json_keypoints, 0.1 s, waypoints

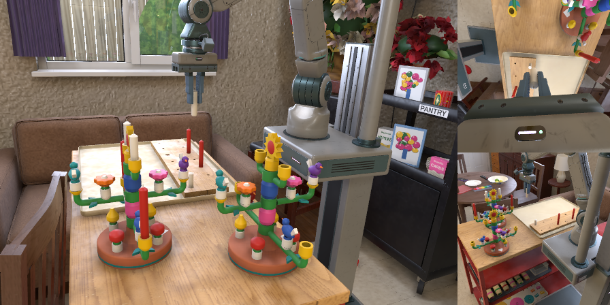R 505 131 317, 0 1 -100, 98 20 0, 15. Base. Camera 741 1062 493, -33 -89 -32, -94 33 4
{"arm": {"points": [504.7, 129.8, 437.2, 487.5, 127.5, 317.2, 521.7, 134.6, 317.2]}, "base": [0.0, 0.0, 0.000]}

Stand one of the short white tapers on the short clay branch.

{"arm": {"points": [483.8, 241.5, 467.7, 472.9, 241.2, 347.8, 493.1, 244.6, 347.7]}, "base": [-0.1, 0.1, 0.000]}
